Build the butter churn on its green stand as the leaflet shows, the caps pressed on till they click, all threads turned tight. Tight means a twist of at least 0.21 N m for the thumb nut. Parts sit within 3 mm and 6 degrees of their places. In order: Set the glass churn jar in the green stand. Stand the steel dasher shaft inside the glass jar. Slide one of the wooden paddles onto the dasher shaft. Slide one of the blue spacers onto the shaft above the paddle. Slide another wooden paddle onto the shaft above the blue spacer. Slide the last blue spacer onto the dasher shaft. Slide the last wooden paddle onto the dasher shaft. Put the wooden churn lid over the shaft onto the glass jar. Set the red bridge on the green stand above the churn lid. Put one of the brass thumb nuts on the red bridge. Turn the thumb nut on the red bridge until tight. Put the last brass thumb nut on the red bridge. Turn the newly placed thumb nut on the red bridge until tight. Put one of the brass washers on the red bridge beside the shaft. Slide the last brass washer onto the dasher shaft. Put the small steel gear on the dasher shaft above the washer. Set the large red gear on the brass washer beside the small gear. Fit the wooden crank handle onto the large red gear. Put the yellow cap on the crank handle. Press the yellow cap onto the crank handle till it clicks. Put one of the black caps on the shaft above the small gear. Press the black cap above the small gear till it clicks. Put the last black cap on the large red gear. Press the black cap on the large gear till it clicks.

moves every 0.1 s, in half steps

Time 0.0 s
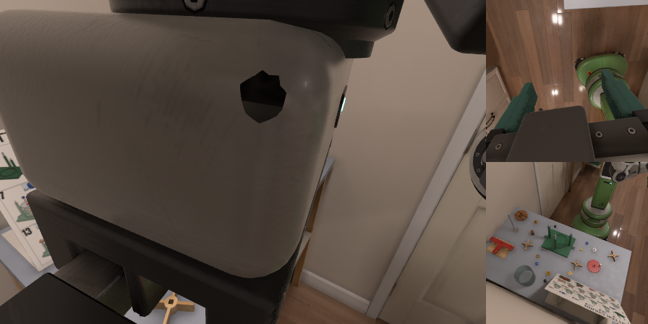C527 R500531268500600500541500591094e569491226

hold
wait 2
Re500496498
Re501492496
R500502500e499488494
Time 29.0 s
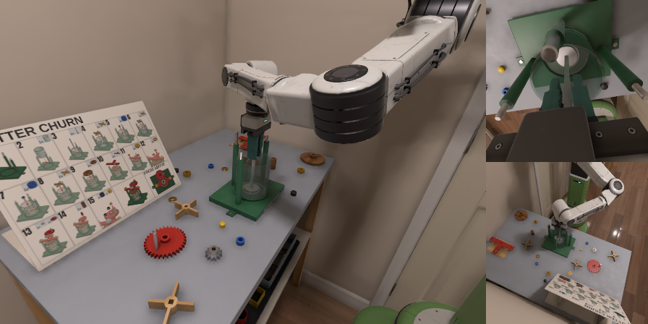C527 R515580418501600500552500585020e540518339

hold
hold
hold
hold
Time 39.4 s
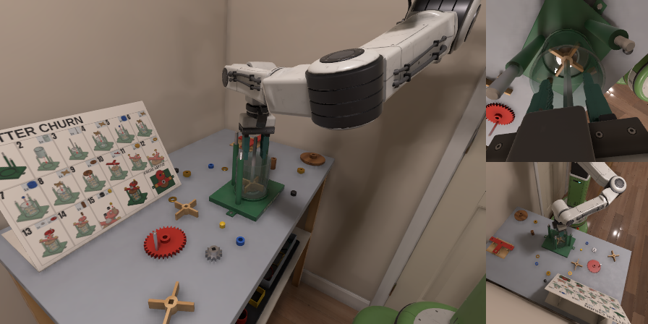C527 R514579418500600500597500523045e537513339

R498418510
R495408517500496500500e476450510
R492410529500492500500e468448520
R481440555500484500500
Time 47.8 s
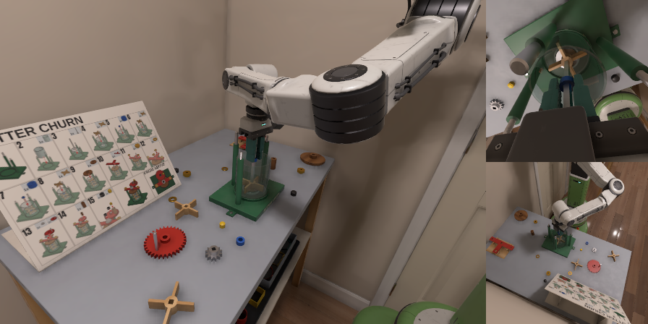C527 R515583418500600500573500569021e540518339

R500516500e500500502
R500504500
hold
hold
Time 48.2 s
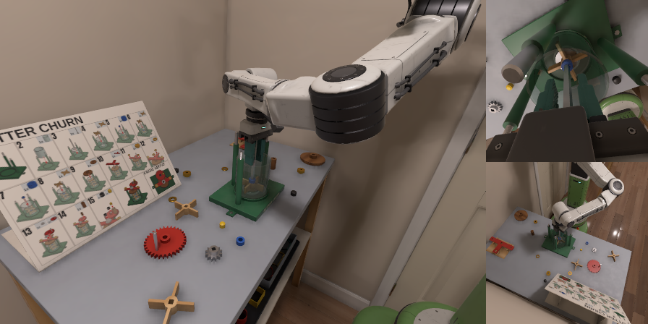C527 R515584418500600500573500569031e540518339

hold
hold
hold
hold
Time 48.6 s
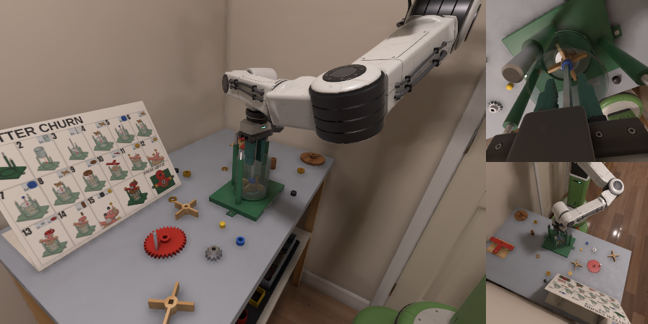C527 R515584418500600500573500569031e540518339

hold
R502482500
R502460500
R500434500
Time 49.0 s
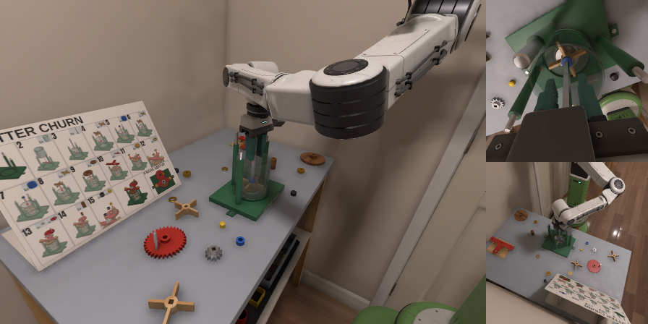C527 R515578418500600500573500569031e539516339

R498414502500500500521
R491406496500504500500
R478412488500508500500
R448446474500516500500e496456489
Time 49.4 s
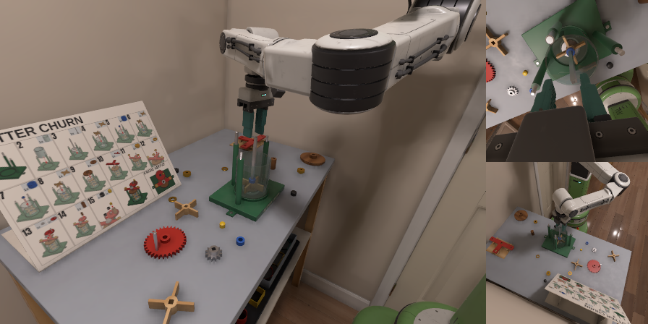C527 R511560416500600500576500565041e537507338

R420488460500522500500e500470492
R413524455500524500500
R418548458500524500500
R428566464500522500500
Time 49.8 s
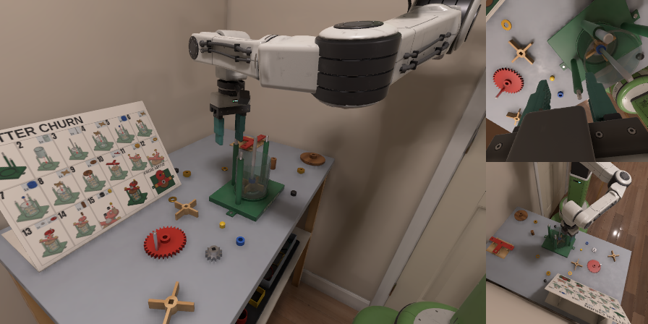C527 R493566407500600500586499551052e537504337

R433576467500520500500
R439582470500518502500
R441584470500518502500e494530519
R442586471500518502500e492530523
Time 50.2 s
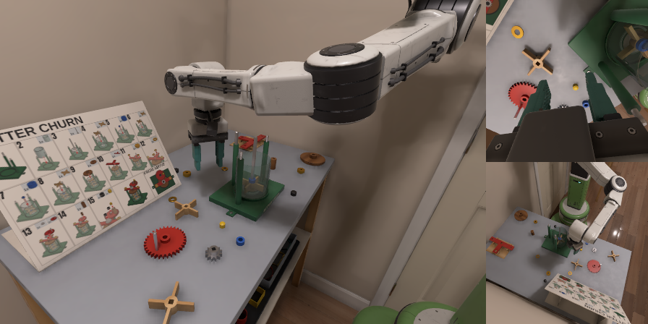C527 R480583400501600500592499539052e536511340

R442584471500516502500e488532528
R444582473500516502500
R448574476500516502500
R461558480500512502500
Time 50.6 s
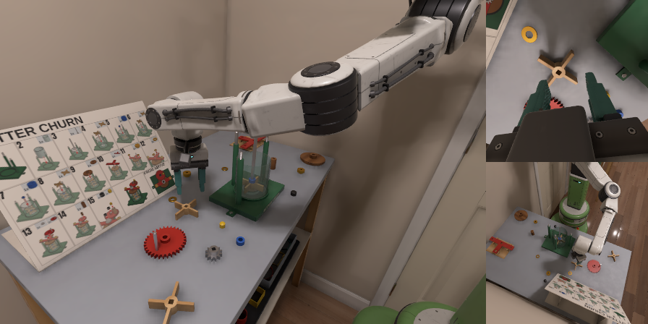C527 R469599395500600500596500528052e533518347

R474538487500508502500
R489520494
hold
R500500500
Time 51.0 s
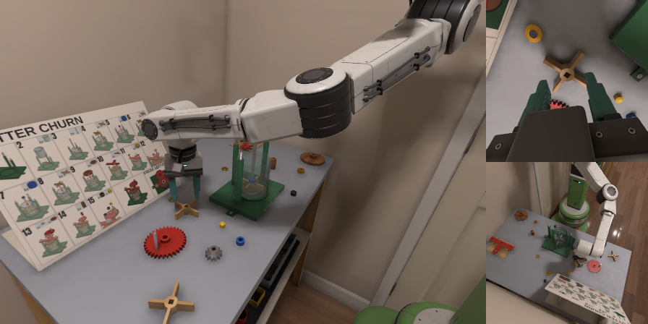C527 R466603393500600500597500525052e533520350

hold
R500502500
R502516500
R502532500
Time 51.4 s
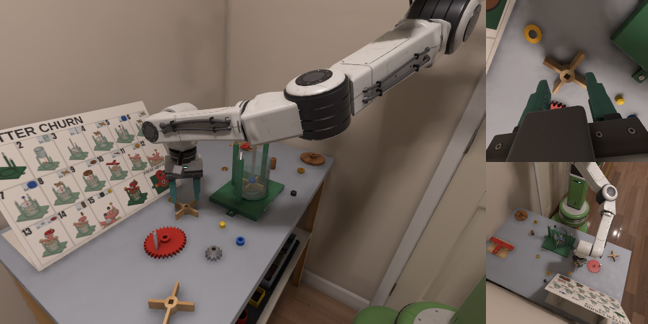C527 R466605393500600500597500526052e533521350

R502538500
R500534500
R500520500500500500500
R500508500
